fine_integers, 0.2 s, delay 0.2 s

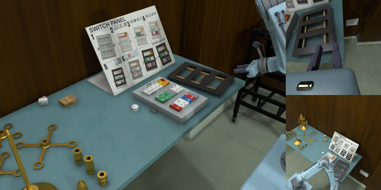R 467 -324 887, 90 12 -41, 13 -99 -1, 30. Camera 52 750 1475, 57 -60 -57, -73 -69 0
46742,-32354,88746,-25706,-1538,-16550,2953

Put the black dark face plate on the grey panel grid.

49133,-32068,86561,-25690,-1573,-16530,2953
